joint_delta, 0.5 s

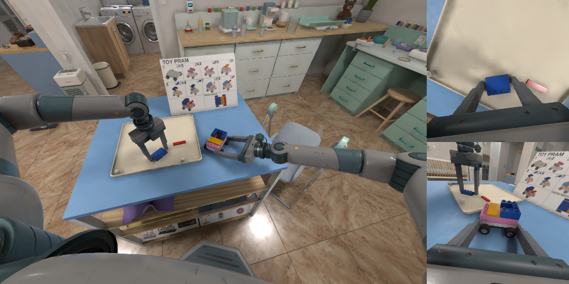R joints 70 35 -104 103 -29 0 -84, 594 68 821, 25 91 -34, 96 -26 0, 95. L joints 86 64 -101 120 -99 79 120, 494 354 820, 0 0 -100, 89 -46 0, 78. Torso joints 656. Base. Head 12 49. Camera 132 17 1378, 64 13 -75, 20 -98 0

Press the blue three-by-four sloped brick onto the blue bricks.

R501499498500500498500490 L504502504501507505497475 B500500500
